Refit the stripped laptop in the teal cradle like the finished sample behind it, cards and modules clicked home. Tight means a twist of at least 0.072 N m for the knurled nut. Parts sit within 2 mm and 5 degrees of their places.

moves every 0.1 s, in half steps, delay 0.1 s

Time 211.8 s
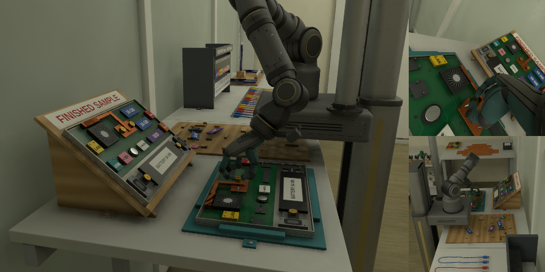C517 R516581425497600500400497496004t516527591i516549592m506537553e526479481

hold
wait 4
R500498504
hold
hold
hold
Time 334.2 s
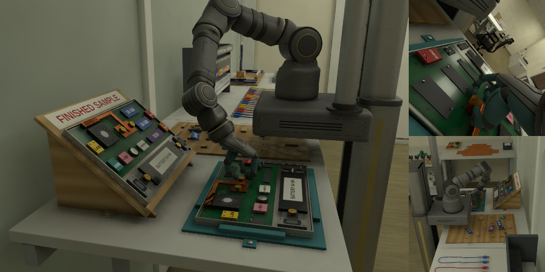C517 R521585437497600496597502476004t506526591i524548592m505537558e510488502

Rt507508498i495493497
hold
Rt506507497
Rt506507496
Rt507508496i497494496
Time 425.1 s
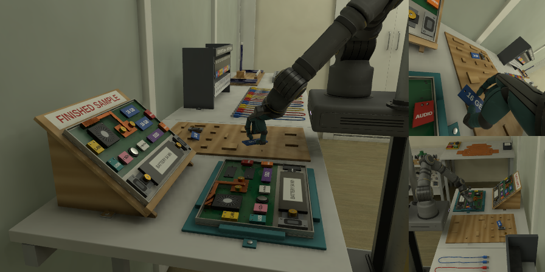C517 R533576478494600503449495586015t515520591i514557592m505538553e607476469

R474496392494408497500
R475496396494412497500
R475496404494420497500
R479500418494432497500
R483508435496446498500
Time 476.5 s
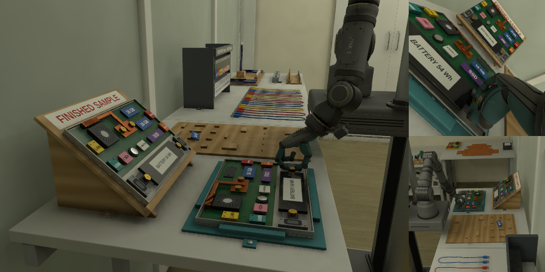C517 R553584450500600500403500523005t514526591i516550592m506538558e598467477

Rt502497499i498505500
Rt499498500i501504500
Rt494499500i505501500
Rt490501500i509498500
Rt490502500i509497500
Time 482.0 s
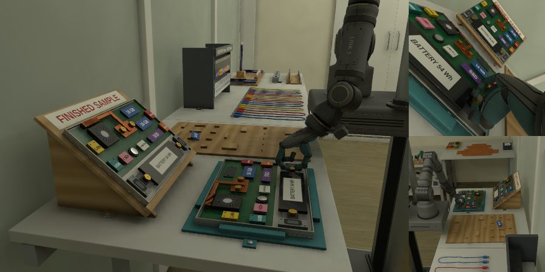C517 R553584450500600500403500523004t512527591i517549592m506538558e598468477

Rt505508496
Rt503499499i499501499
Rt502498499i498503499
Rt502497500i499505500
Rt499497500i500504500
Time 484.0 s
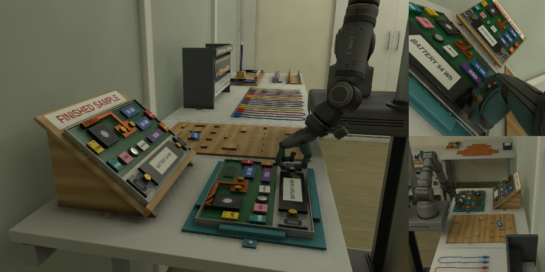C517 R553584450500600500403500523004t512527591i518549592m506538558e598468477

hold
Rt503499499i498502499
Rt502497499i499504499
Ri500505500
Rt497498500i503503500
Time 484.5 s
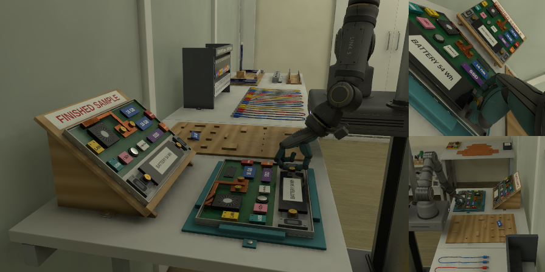C517 R553584450500600500403500523009t516525590i515553592m506538558e598468477

Rt492500500i507500500
Rt489501500i509497500
Rt491502500i507496500
Rt497504500i502494499
Rt503508499i497492498
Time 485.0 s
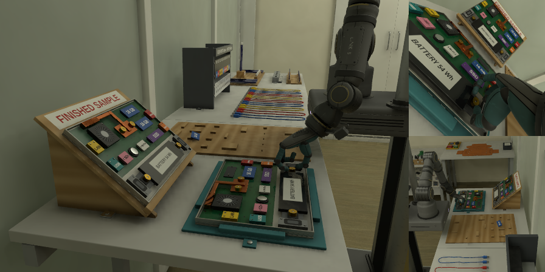C517 R553584450500600500403500523005t505526590i524550592m506538558e598468477

Rt506510498i494490497
Rt507507498
Ri497494497
Rt507506497i497494496
Rt507507497
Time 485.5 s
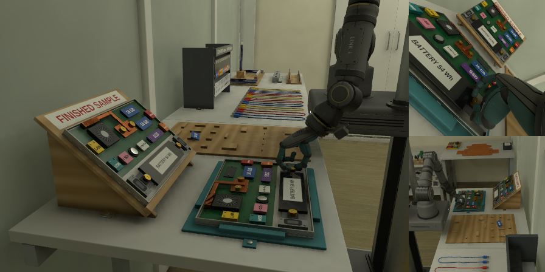C517 R553584450500600500403500523002t508528591i521547592m506538558e598468477

Rt507507496
Rt507507496i497494495
Ri497493495
Rt506508496
Rt505508496
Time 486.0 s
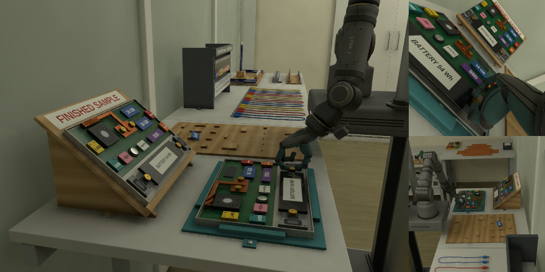C517 R553584450500600500403500523005t513527590i517550592m506538558e598468477

Rt502499500i498500500
Rt502498500i498504500
Rt501497500i498505500
Rt499497500i501504500
Rt494499500i505501499
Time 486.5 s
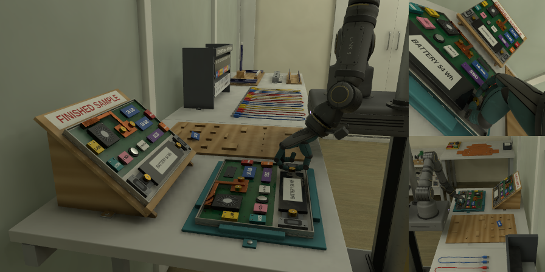C517 R553584450500600500403500523009t516524590i515554592m506538558e598468477

Rt490501500i509498499
Rt490502500i509497500
Rt494503500i504495500
Rt501506499i499493499
Rt505509498i495490497
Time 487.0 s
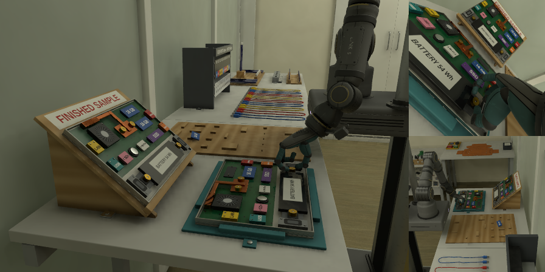C517 R553584450500600500403500523004t505527590i524549592m506538558e598468477

Rt507510497i495491496
Rt506506498i496495497
Rt507506498
Rt507506497
Rt507506497i497494496
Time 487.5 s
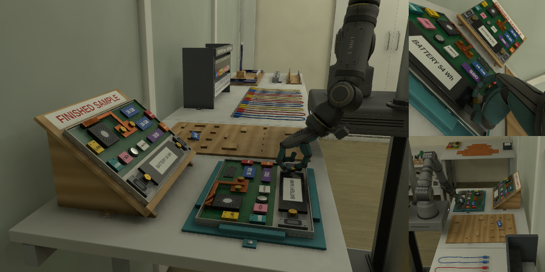C517 R553584450500600500403500523002t509528590i521548592m506538558e598468477

Rt507507497i497494496
Rt507507497i497494496
Rt506508496
Rt505508496
Rt504508496
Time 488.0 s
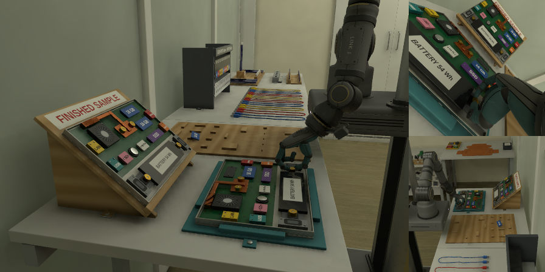C517 R553584450500600500403500523004t515527590i517550592m506538558e598468477

Rt502498500i498503500
Rt501497500i497505500
Rt500496500i498505499
Rt496498500i503503499
Rt491500500i507499500
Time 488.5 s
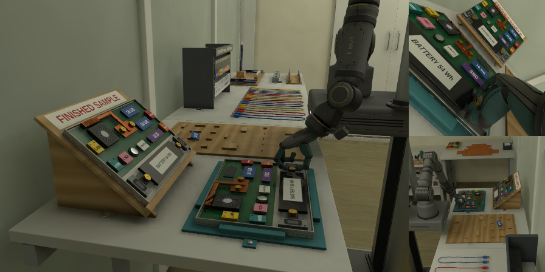C517 R553584450500600500403500523010t515524590i516554591m506538558e598468477

Rt489502500i509497500
Rt492502500i506496500
Rt498505500i501494499
Rt504508499i497491498
Rt507510497i495490496
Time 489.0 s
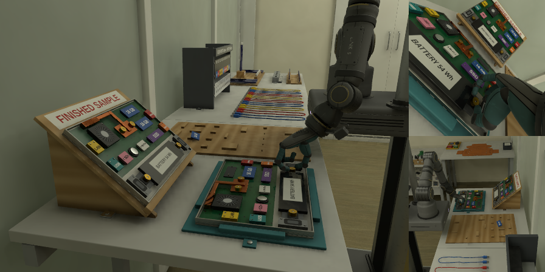C517 R553584450500600500403500523001t506528590i523547591m506538558e598468477

Rt507507498i496494497
hold
Rt507506497
Rt507507496i496494496
Rt507507496i496494496
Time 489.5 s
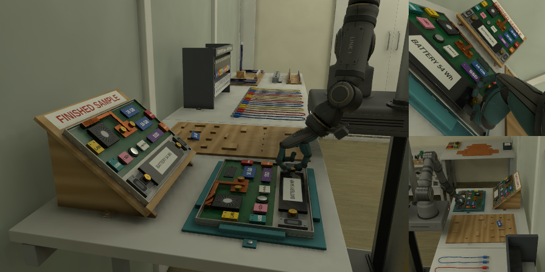C517 R553584450500600500403500523003t509528591i521548592m506538558e598468477

Rt507508496
Rt507508496i498493496
hold
hold
Rt503499500i499501500
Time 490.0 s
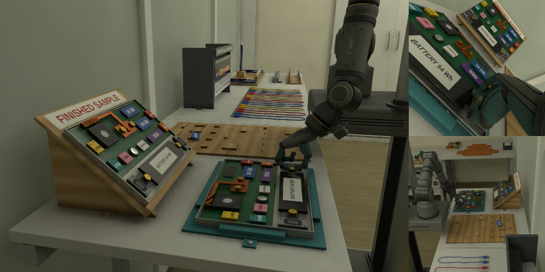C517 R553584450500600500403500523005t514527591i516550592m506538558e598468477

Rt503498499i499504499
Rt502497500i499505500
Rt498497500i501504500
Rt493499500i506501500
Rt490501500i509498500
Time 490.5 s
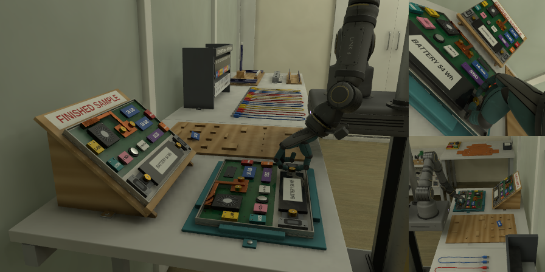C517 R553584450500600500403500523010t513524590i517554592m506538558e598468477

Rt490502500i508496500
Rt495504500i503495500
Rt502507499i498492498
Rt506510497i495490496
Rt507507498i495492497
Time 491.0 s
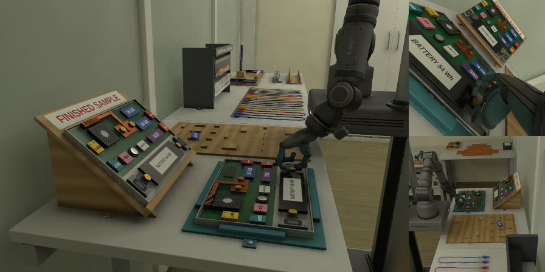C517 R553584450500600500403500523001t506529590i523546591m506538558e598468477

hold
Rt507506497
Rt507507496
Rt507507496i496494496
Rt508508496
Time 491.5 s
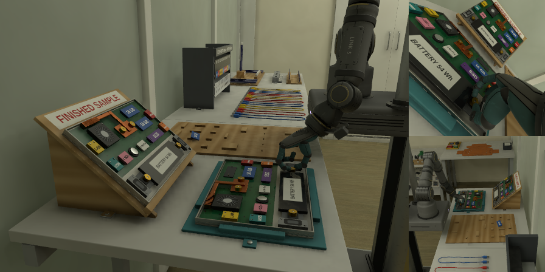C517 R553584450500600500403500523003t509527591i521547592m506538558e598468477

Ri496494496
R500502502t506508496
Rt506508496
Rt503500499i499500499
Rt502499499i499503499
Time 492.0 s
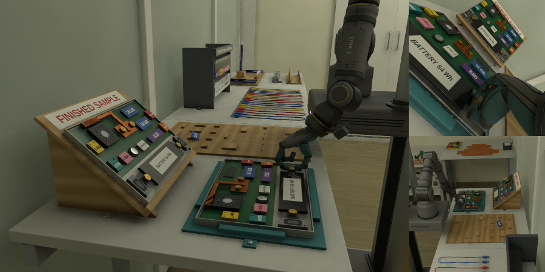C517 R553584450500600500403500523005t515526591i515550592m506538558e598468477

Rt502497499i499505499
Rt499497500i500504500
Rt495498500i504502500
Rt491501500i508499500
Rt490502500i510496500
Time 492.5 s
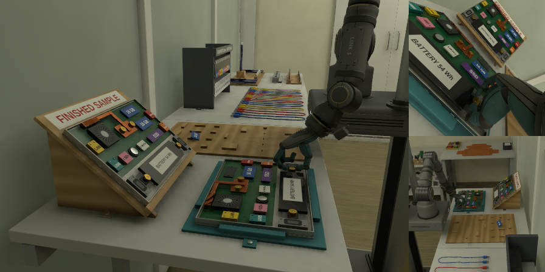C517 R553584450500600500403500523010t511524590i519554591m506538558e598468477

Rt494503500i506495500
Rt499506499i500493499
Rt504509498i495491497
Rt506510498i494491497
Rt507506499
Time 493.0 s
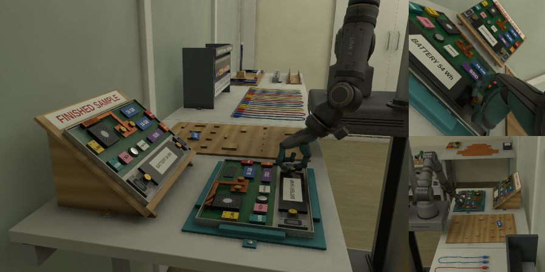C517 R553584450500600500403500523001t506529590i522547591m506538558e598468477

Rt507506498i496494497
Rt507506497
Rt507507496
Rt507507496i497493495
Rt507508496
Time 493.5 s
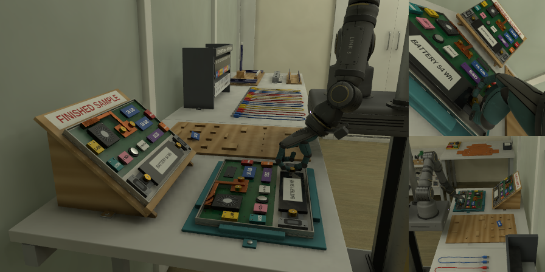C517 R553584450500600500403500523004t510527591i519549593m506538558e598468477

Ri497493495
Rt506509496
hold
Rt501499500i500501499
Rt500497500i499504500
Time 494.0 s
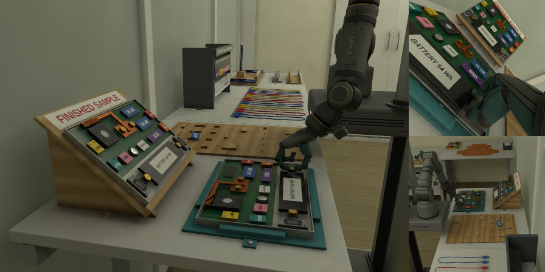C517 R553584450500600500403500523005t516527590i515550592m506538558e598468477

Ri500505500
Rt497497500i503503500
Rt492499500i507500499
Rt489501500i509497500
Rt491503500i507496500
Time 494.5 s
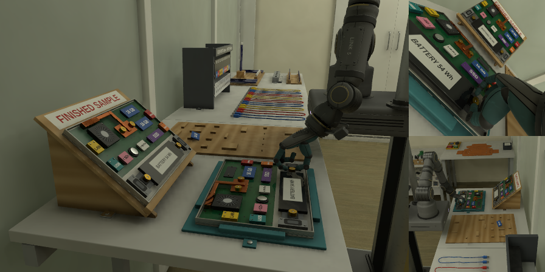C517 R553584450500600500403500523009t509524590i521553592m506538558e598468477

Rt497504499i502495499
Rt503508499i497492498
Rt506510498i494490497
Rt507507498i496493497
hold
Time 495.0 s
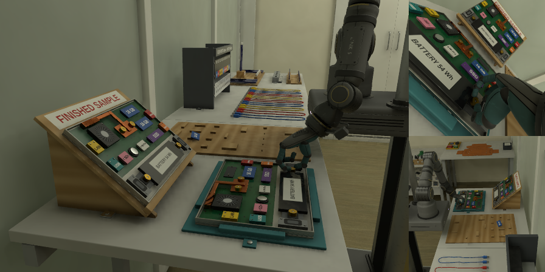C517 R553584450500600500403500523001t507529591i522547592m506538558e598468477

Rt507507497i497494496
Rt507507497i496494496
Rt507507496
Rt507507496
Rt506508496i497493496
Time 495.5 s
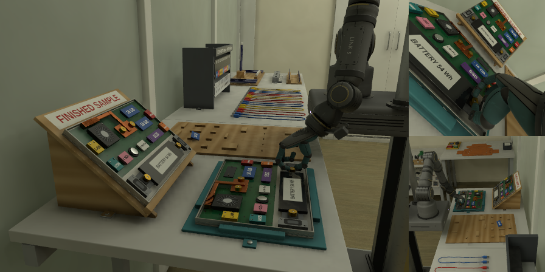C517 R553584450500600500403500523004t511527591i519549592m506538558e598468477

Rt506508496
hold
Rt503499500i499501500
Rt502498499i499504499
Rt502497500i499505500
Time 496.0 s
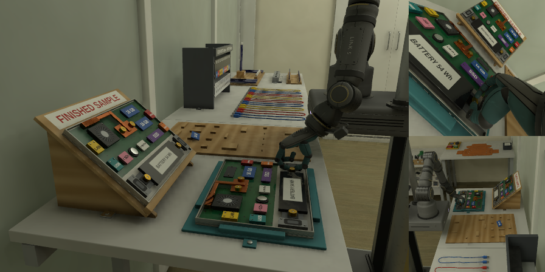C517 R553584450500600500403500523006t515526590i515551592m506538558e598468477

Rt499497500i501504500
Rt494499500i505501500
Rt490501500i509498500
Rt490502500i509497500
Rt495503500i505496500
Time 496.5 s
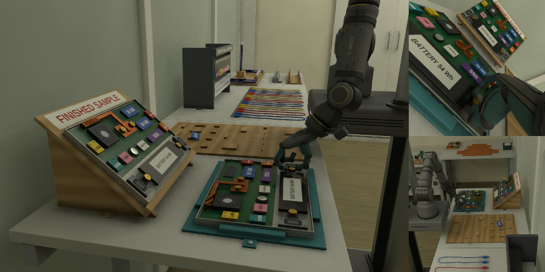C517 R553584450500600500403500523008t507525590i523553592m506538558e598468477

Rt501506499i499493498
Rt505510498i495490497
Rt506510497i495491496
Rt506507498
Rt507506497
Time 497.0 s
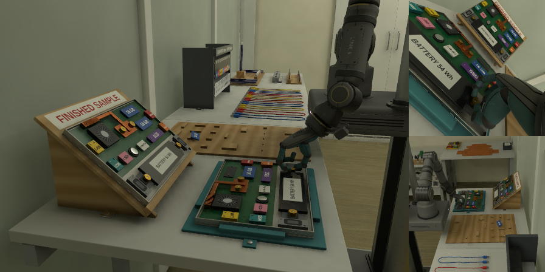C517 R553584450500600500403500523001t507529591i523546591m506538558e598468477

Rt507506497i495495497
Rt508506496i495495496
hold
Rt507508496i497493496
hold
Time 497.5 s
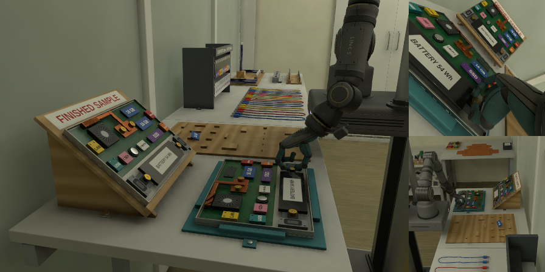C517 R553584450500600500403500523004t512527590i518549592m506538558e598468477

Rt506508496
Rt505509496i500492496
Rt502499500i499502500
Rt502497499i499505499
Rt500497500
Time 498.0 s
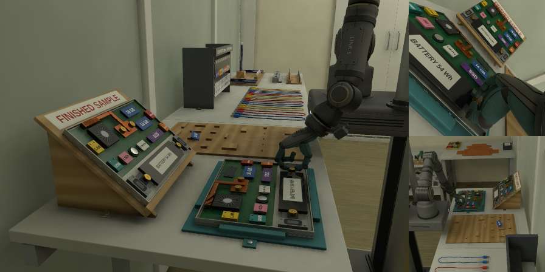C517 R553584450500600500403500523007t516525590i515552592m506538558e598468477

Rt496498500i503503500
Rt492500500i508499500
Rt490502500i510497500
Rt492503500i506496500
Rt498505499i501494499
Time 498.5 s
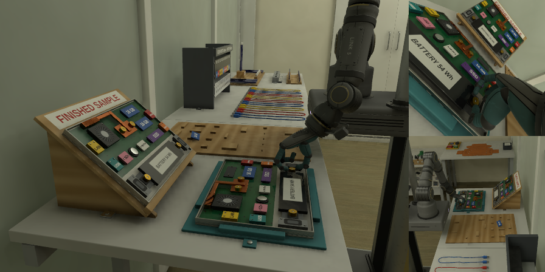C517 R553584450500600500403500523007t506525590i524552592m506538558e598468477

Rt503508498i496491497
Rt507510497i495490496
Rt507507499i496494498
Rt507506498
Ri496494496
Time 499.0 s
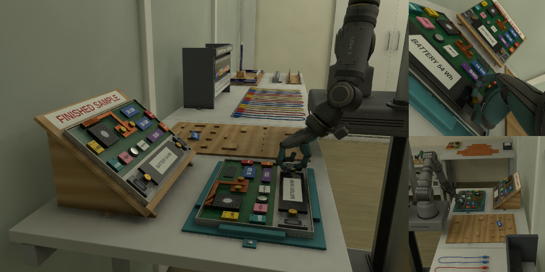C517 R553584450500600500403500523001t508529591i522547592m506538558e598468477

Rt507506497i496494496
hold
Rt507507497i496494496
Rt507508496
hold
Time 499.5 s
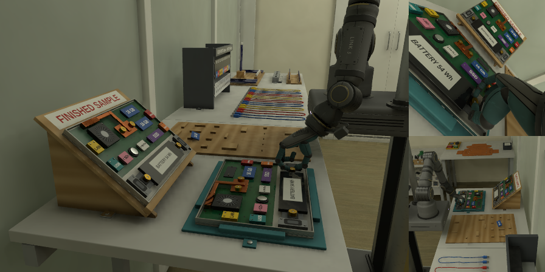C517 R553584450500600500403500523004t513527591i517550593m506538558e598468477

Rt505509496
Rt501499499i498501499
Rt501497499i498504499
Ri499505500
Rt498497500i502504500
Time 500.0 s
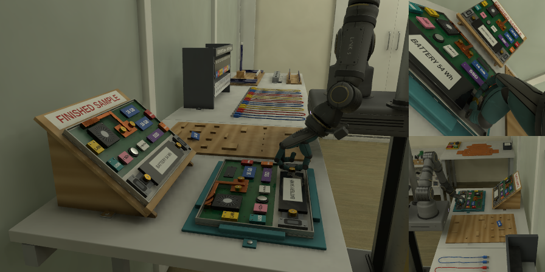C517 R553584450500600500403500523008t516525589i515553592m506538558e598468477

Rt493499501i506501500
Rt490501501i509498500
Rt490502500i508496500
Rt495504500i503495500
Rt502507499i498492498
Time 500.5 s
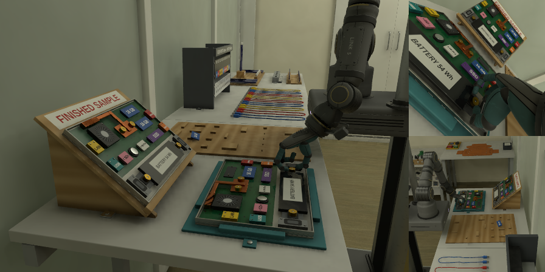C517 R553584450500600500403500523006t504526590i525551592m506538558e598468477

Rt506510498i494490497
Rt507508498i495492497
Rt507506498
Ri497494496
Rt507507497
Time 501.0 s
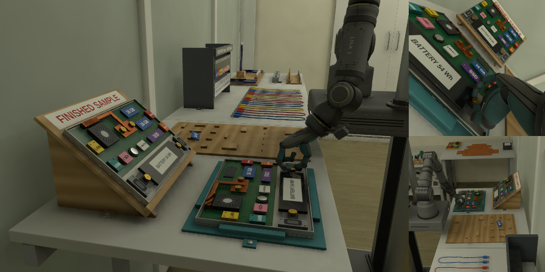C517 R553584450500600500403500523002t508528591i521547592m506538558e598468477

Rt507507496i497494496
Rt507507496i496494496
Rt507508496
Rt506508496
Rt505508496
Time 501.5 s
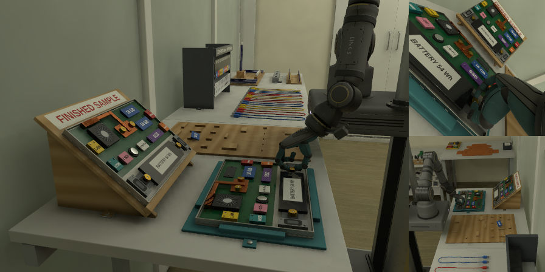C517 R553584450500600500403500523004t513527591i516550592m506538558e598468477

Rt503499499i499501499
Rt503498499i499503499
Rt503497500i499505500
Rt499497500i500504500
Rt494499500i504502500
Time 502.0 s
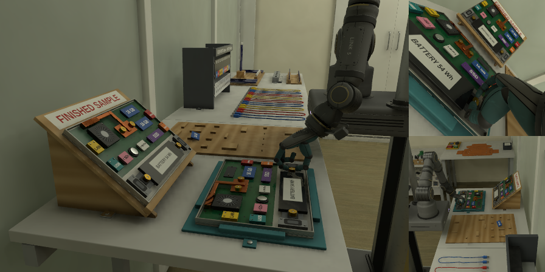C517 R553584450500600500403500523009t516524590i515554592m506538558e598468477

Rt490500500i508499500
Rt489502500i509497500
Rt494503500i506496500
Rt500506500i500493499
Rt505509498i496491497
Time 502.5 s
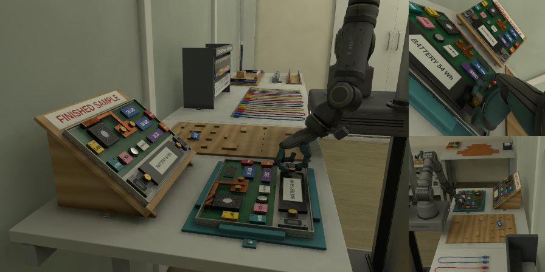C517 R553584450500600500403500523004t505527590i524550592m506538558e598468477

Rt506510497i494490496
Rt507507498i496494497
hold
Rt508506497
hold
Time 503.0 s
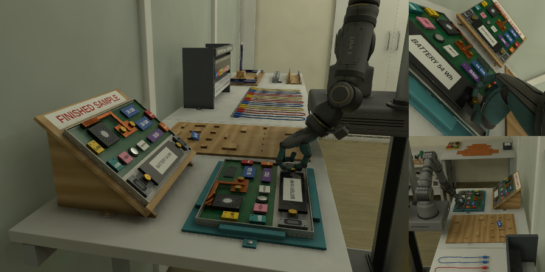C517 R553584450500600500403500523002t508528591i522547592m506538558e598468477

Rt508507496i496494496
Rt508507496
Ri496494496
Rt507508496
hold
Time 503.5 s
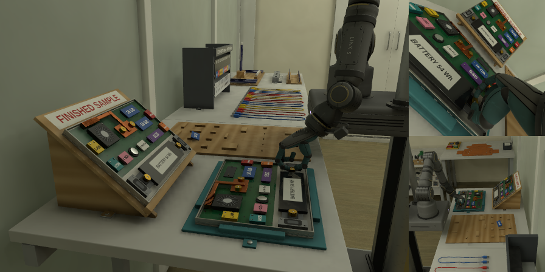C517 R553584450500600500403500523004t512527591i516549592m506538558e598468477

Rt504499500i499502500
Rt504497500i499505500
Rt502497500
Rt497498500i502503500
Rt492499500i507500500
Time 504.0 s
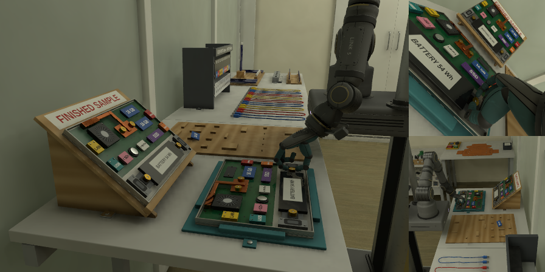C517 R553584450500600500403500523009t515524590i515554592m506538558e598468477

Rt489501500i509497500
Rt491502500i507496500
Rt497504499i502495499
Rt503508498i497492497
Rt507510497i495490496
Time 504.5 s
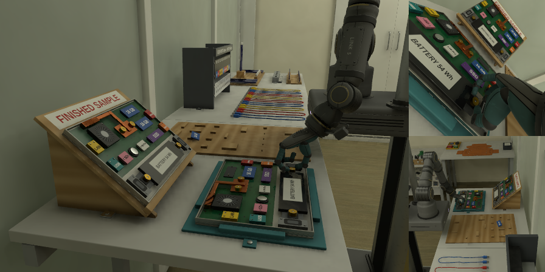C517 R553584450500600500403500523002t506528590i523548591m506538558e598468477

Rt507507498i496493497
hold
Rt507506497
Ri496495496
Rt508507496
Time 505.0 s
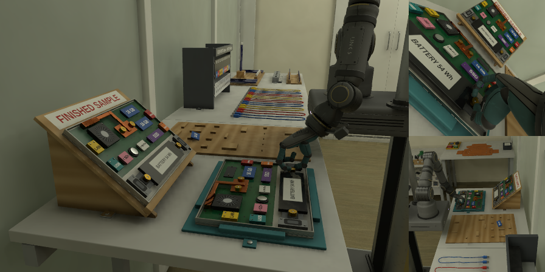C517 R553584450500600500403500523001t508529590i522547592m506538558e598468477

R498502502t508507497i496494496
Rt507507497i496494496
Rt507507496
hold
Rt503498500i499502500
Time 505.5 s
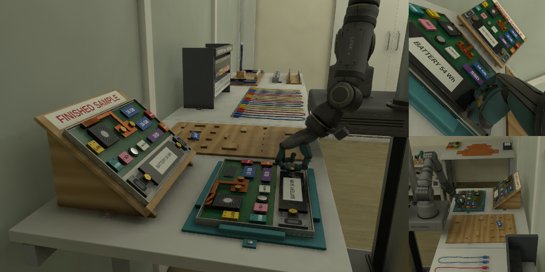C517 R553584449500600500403500523003t514528590i516549592m506538558e598468477

Rt502497500i499505500
Rt501496500i499506500
Rt498497500i501504500
Rt494499500i505501500
Rt490501500i509498500
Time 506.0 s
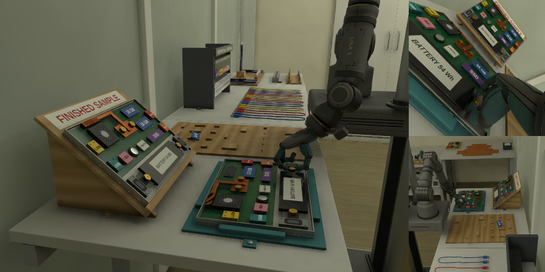C517 R553585450500600500403500523009t514524590i517554592m506538558e598468477

Rt490502500i509497500
Rt494503500i504496500
Rt501506499i499493498
Rt505509498i495490497
Rt507509498i495491497
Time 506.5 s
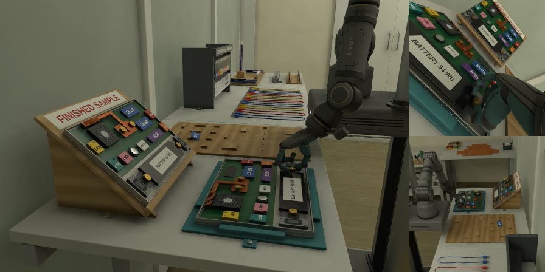C517 R553585450500600500403500523001t506529590i522546590m506538558e598468477

Rt507507498
hold
Rt508506497i497496497
Ri496496497
Rt508506497
Rt507507497i496495497
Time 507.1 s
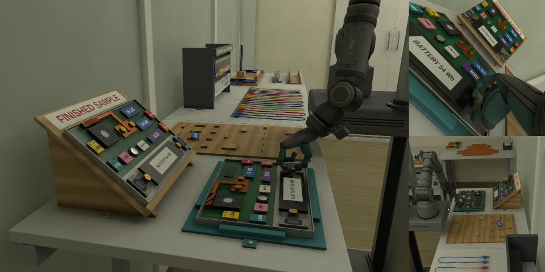C517 R553584449500600500403500523001t510528590i520547592m506538558e598468477

hold
Rt505507496
Rt503505497i500496497
Rt500493502i499507501
Rt499489503i498510501
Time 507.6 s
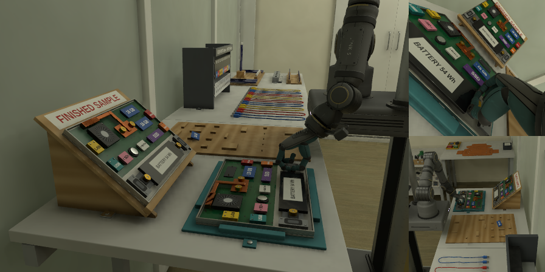C517 R552585449500600500403500523000t518534587i516545591m506538558e598468477

Rt498490502i499509501
Rt495495500i503506501
Rt491499500i507501500
Rt489502500i509497500
Rt492503500i506496500
